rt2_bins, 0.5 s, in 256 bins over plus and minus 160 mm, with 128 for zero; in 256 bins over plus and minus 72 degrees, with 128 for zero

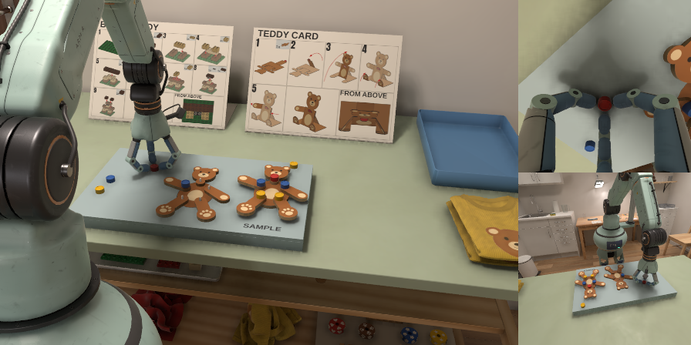R 527 19 40, 0 0 -100, -93 -37 0, 28, tips 0 -22 132, 19 11 133, -19 10 133. Base. Camera -500 -330 657, 86 8 -51, 10 -99 1

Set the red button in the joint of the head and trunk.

0 128 128 122 128 128 128 207 128 130 128 126 127 128 129 127 128 128 128 128
